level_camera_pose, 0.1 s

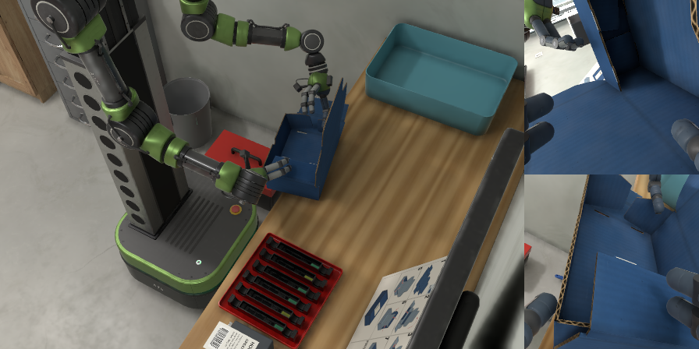R -42 1433 1081, 51 50 70, 81 -55 -19, 80, tips 0 -49 145, 12 48 147, -12 48 147. L 93 1401 1243, -12 25 -96, 48 86 17, 87, tips 0 54 145, 12 -50 147, -12 -50 147. Base. Camera 1522, -4 80 59, 100 5 0
R490858520551550570581445481080t500500500i500500500m500500500 L523850561488525404548586517087t500500500i500500500m500500500 B500500500

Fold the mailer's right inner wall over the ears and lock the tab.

R493858520547553571584449482080 L523853560487522403546588514111t500524493i500499500
